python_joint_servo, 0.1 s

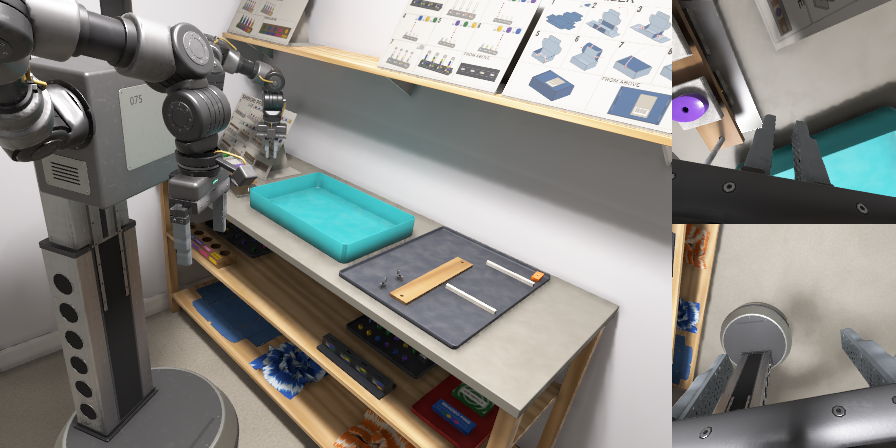R joints 135 37 -120 128 -68 26 169, 421 -260 347, 0 0 -100, 13 -99 0, 110. L joints 80 126 -103 90 -68 6 -10, 27 747 137, 0 0 -100, 91 42 0, 19. Torso joints 792. Base. Camera 834 -836 733, -28 85 -44, 93 35 9
right.servo_j([2.352, 0.652, -2.099, 2.235, -1.184, 0.461, 2.950])
right.gripper.move(0.110)
left.servo_j([1.396, 2.192, -1.803, 1.578, -1.194, 0.103, -0.173])
left.gripper.move(0.019)
torso.move(0.792)
base.move(0.000, 0.000, 0.000)

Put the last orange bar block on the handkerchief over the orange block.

right.servo_j([2.361, 0.653, -2.097, 2.231, -1.188, 0.471, 2.945])
left.servo_j([1.379, 2.141, -1.788, 1.528, -1.191, 0.122, 0.180])
torso.move(0.788)
